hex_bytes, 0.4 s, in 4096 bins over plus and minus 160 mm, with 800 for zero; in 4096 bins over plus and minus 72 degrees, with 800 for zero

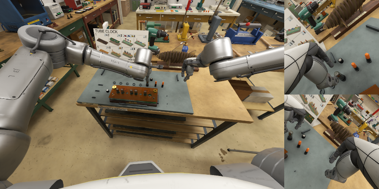R 243 381 452, 0 100 0, -6 0 100, 10, tips 15 32 134, 17 70 135, 7 47 80, -11 43 71. L 38 452 531, 0 100 0, -15 0 -99, 17, tips 15 -28 134, 16 -75 136, 7 -47 80, -11 -43 71. Base. Head -4 50. Camera 548, 0 77 64, 100 0 0

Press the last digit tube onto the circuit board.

800800800800800800E578008008008008008008008008008008008007FE8058AA7FD8007B0D89800800800800800800800800800800800800800800800800800
